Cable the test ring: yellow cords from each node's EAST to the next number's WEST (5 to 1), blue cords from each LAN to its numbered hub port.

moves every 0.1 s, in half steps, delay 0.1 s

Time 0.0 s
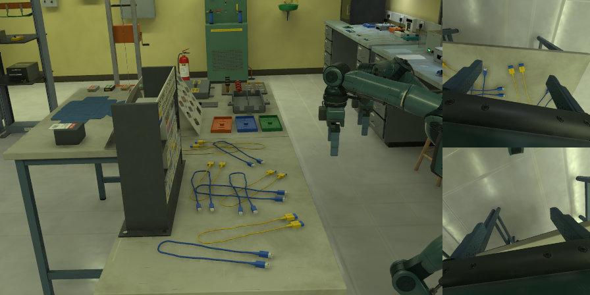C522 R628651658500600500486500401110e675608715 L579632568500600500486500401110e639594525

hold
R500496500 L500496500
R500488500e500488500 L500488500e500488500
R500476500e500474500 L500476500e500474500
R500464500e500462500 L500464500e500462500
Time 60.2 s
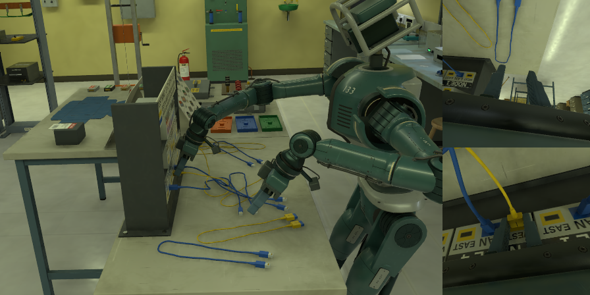C522 R457667608453588499501500400028e533613665 L516646506445582515474500403037e612609463

hold
R500500500
R502494500
R508488501
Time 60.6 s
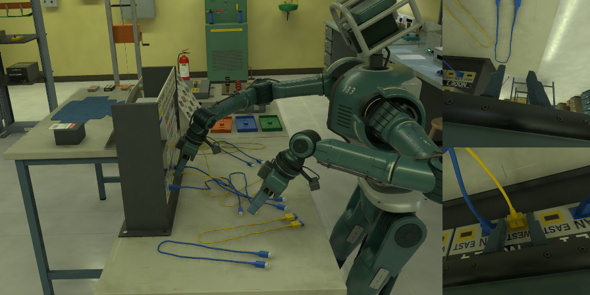C522 R457667608452588499501500400035e533613665 L516646506445582515474500403037e612609463

R524480500
R544476500
R566476503500494500500
R581482513500488500491
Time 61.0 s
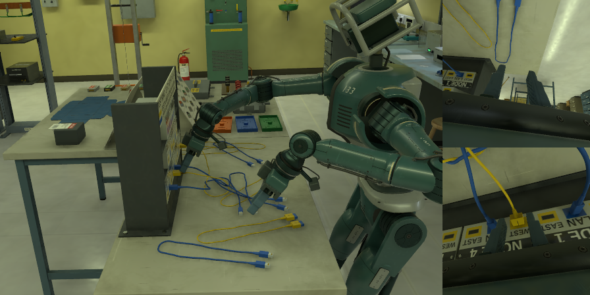C522 R464663608452588499501499400035e534612669 L516646506445582515474500403037e612609463

R584494531500474502500
R578504549500456504500e545498610
R567514568497440508500e566502626
R556520579497428508500e582504625
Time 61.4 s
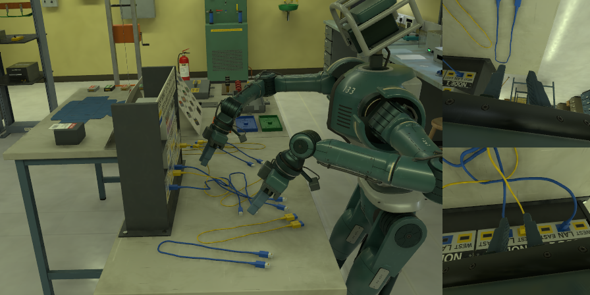C522 R481662616451586487525500403026e540611688 L516646506445582515474500403037e612609463

R551524582495426508500e591502614
R548522580495428508500e589492594
R544518576494434505500
R540514572494436505500
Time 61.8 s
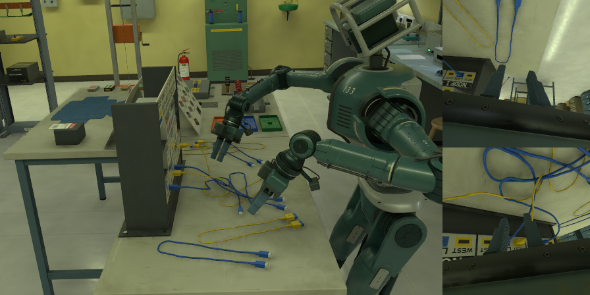C522 R491666633460583460570500429026e558611712 L516646506445582515474500403037e613609463

R540518570494438505500
R544518570494438505500
R546518570494436503500e543528520
R550518576492430503500e529530510
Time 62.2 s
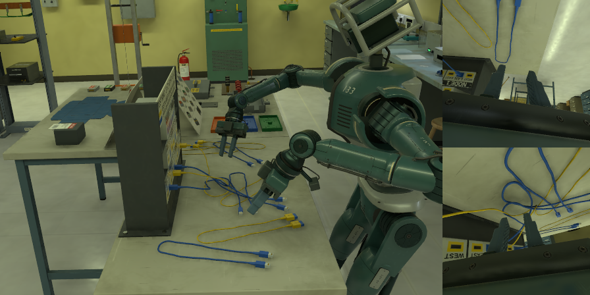C522 R500670649479579442594500466026e572612722 L516646506445582515474500403037e612609463

R557520587490424501500
R559520593488422501500
R559522593490422499500
R553526583492430499500
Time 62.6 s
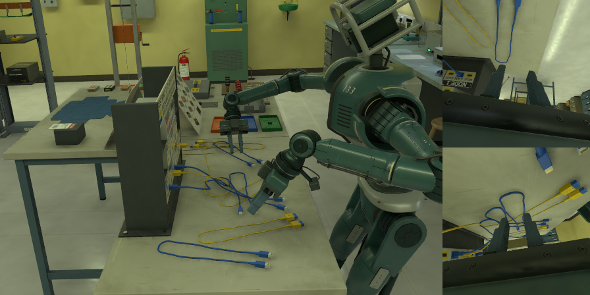C522 R511674668513574434598500519026e576617723 L516646506445582515474500403037e612609463

R545532568494442498500
R530532549496460498500
R516528527498476498500
R507520511
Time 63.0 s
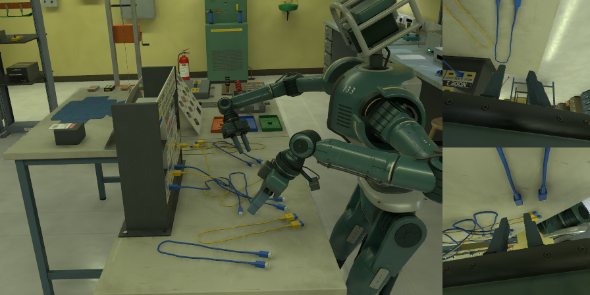C522 R519680681537570439585501553026e572621720 L516646506445582515474500403037e613609463

R502508502502496500500
R500502500
hold
hold
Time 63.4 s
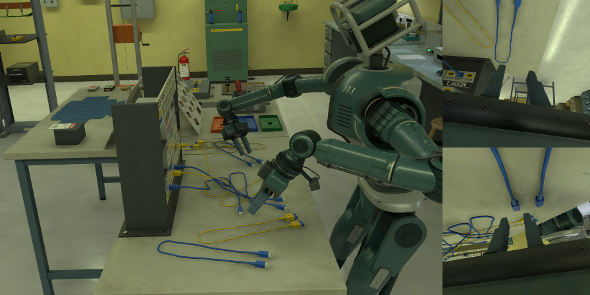C522 R519682682539571441583501555026e570622719 L516646506445582515474500403037e612609463

hold
R502506494500500500496
R507512489
R513522483
R516528479500500498500e502504500
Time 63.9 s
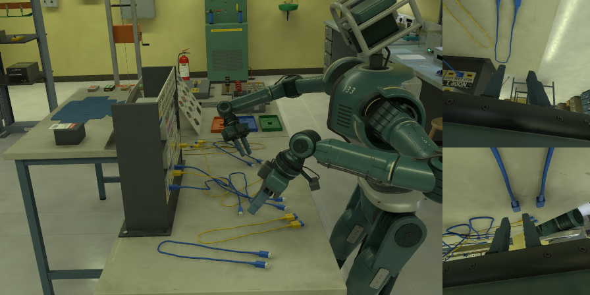C522 R520683681539571441583501556022e571622719 L516646506445582515474500403037e612609463

R514530481e498506498
R507526487e498506498
R505520492
R502510496
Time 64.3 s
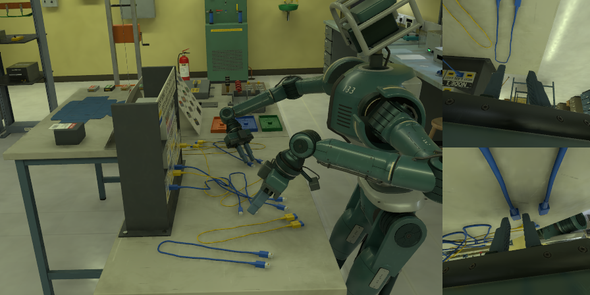C522 R523689677540570441583500556022e571624719 L516646506445582515474500403037e612609463

R500504498
R500502500
hold
R500500500500500500478
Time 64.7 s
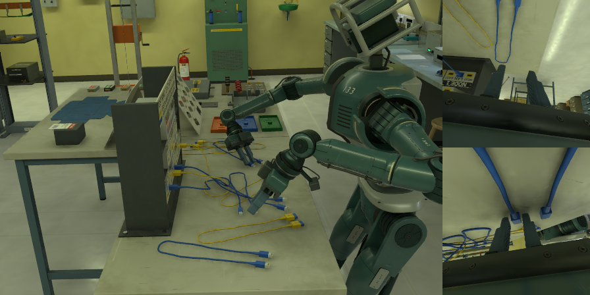C522 R523690676540570441583500556022e571624719 L516646506445582515474500403037e612609463

R500500500
hold
hold
hold
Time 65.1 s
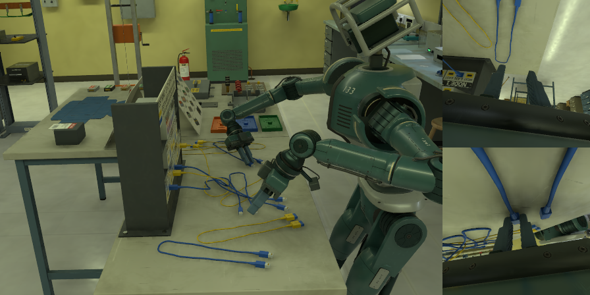C522 R523690676540570441583500556013e571624719 L516646506445582515474500403037e612609463

hold
R500492500
R500482500
R500460500
R500442500
R494428498500506500500
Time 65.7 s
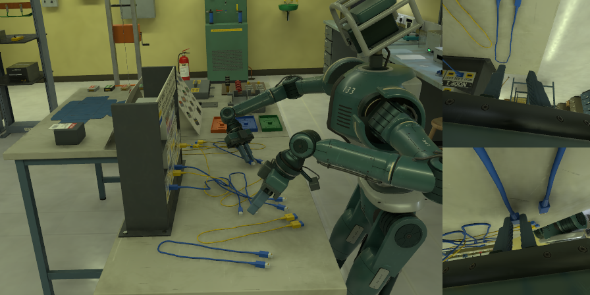C522 R523686676539570441583500556013e572623720 L516646506445582515474500403037e612609463

R489426493500514500500
R479438488500528500500
R469454483500542500500
R457474480500554500500
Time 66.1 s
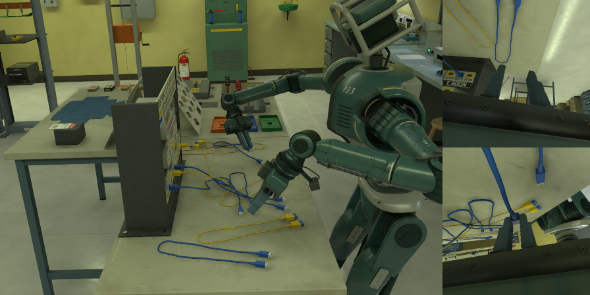C522 R521672675533571438589500546013e575618723 L516646506445582515474500403037e612609463

R451488480498560500500e529484514
R449494480498564500500
R447494480500564500500
R449496482502564500500
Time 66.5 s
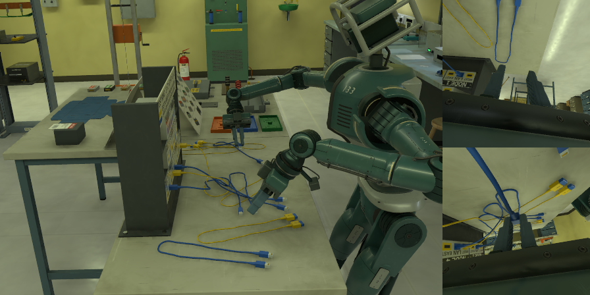C522 R511668671504571429600500506013e581615726 L516646506445582515474500403037e612609463

R449494484500566502500
R449494486500566502500
R451496488500564500500
R453496488500562500500
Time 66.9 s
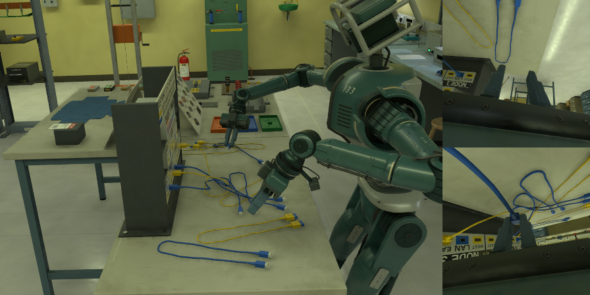C522 R500667667471571436591500459013e586613728 L516646506445582515474500403037e612609463

R455494488500560500500
R459494489500556500500
R461494491500554500500
R461496491500556500500
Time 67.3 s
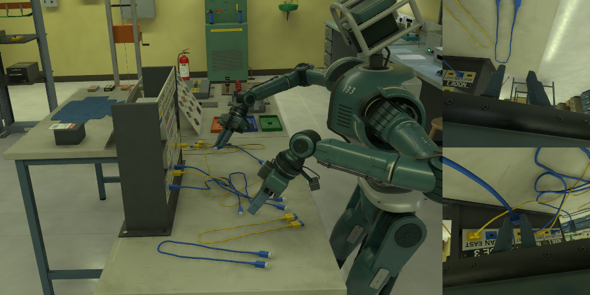C522 R491666664447571454566500425013e584612727 L516646506445582515474500403037e612609463

R458496493500562500500
R454494494500564500500
R452494496500560502500
R450498496500550502500
